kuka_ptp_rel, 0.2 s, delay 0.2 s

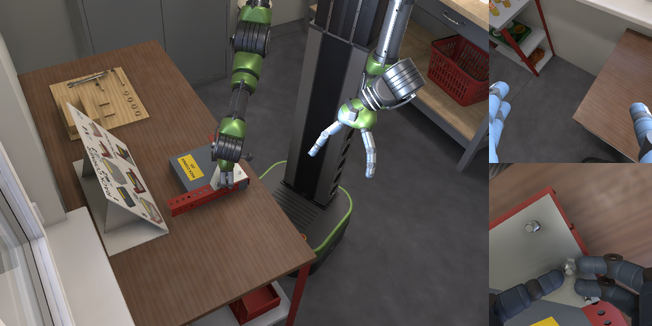R joints -27 34 34 -12 -106 -17, 518 -19 63, 0 0 -100, 71 71 1, 11, tips 0 -15 129, 12 17 131, -12 10 128. L joints 28 3 134 49 -108 80, 511 338 412, 62 16 -77, 12 -99 -11, 126, tips 0 75 145, 12 -74 147, -12 -74 147. Torso joints 817. Base. Camera 1267 600 1229, -54 -39 -74, -63 78 4

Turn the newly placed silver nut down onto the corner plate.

R: PTP_REL {A1 -1.86, A2 -4.62, A3 7.62, A4 -7.51, A5 6.88, A6 -16.75}
R: GRIP(15.0)
